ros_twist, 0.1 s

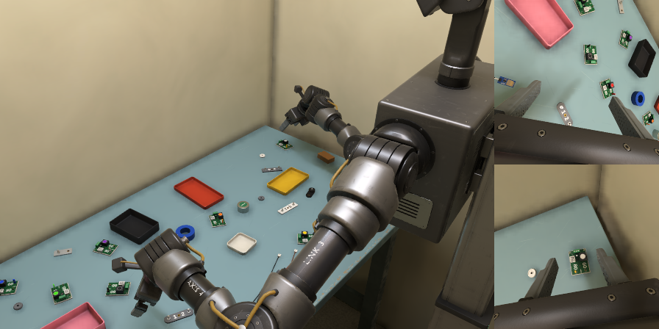R 705 -417 100, 60 -13 -79, -22 -98 0, 62. L 479 514 127, 55 -8 -83, 38 -86 34, 110. Base. Camera -172 962 954, 52 -66 -54, -78 -62 1

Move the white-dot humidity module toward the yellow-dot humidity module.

right_twist: {linear: {x: 0.022, y: 0.006, z: -0.107}, angular: {x: 0.01, y: 0.13, z: -0.05}}
right_gripper: {position: 0.062}
left_twist: {linear: {x: 0.000, y: 0.000, z: 0.000}, angular: {x: 0.00, y: 0.00, z: 0.00}}
left_gripper: {position: 0.110}
cmd_vel: {linear: {x: 0.000, y: 0.000}, angular: {z: 0.00}}
